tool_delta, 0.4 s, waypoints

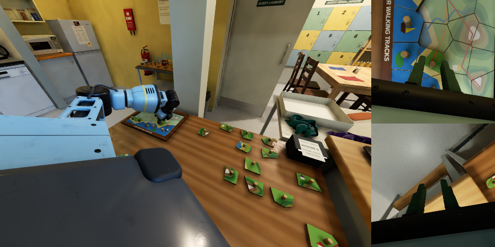R 426 272 -237, 0 100 0, -56 0 83, 30. L -153 465 625, -39 87 31, 61 0 79, 31. Base. Head 56 38. Camera 512, 0 61 79, 100 0 0

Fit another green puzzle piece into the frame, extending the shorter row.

L393539414505486493500 B500500500 E500500
